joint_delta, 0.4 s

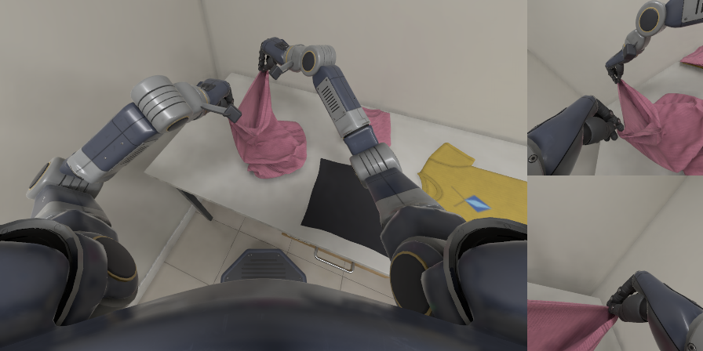R joints 12 64 -42 61 54 -41 -13, 733 3 1063, 46 35 -82, 65 49 57, 0, tips 13 43 125, 21 49 125, 6 52 126, -12 47 122, -28 49 109. L joints 43 70 -68 120 37 -81 48, 507 100 1063, 33 -9 -94, -91 24 -34, 0, tips 14 -61 119, 23 -50 126, 5 -41 122, -12 -47 122, -28 -49 109. Torso joints 565. Base. Head 0 60. Camera 101 0 1409, 50 0 -87, 0 -100 0

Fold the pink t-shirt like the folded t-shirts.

R576465491583486471521500t507537480i498481490m498487493l500501500 L439514489498489490532500t504480487i496519491m500504498l500500500 B513513526 E500499
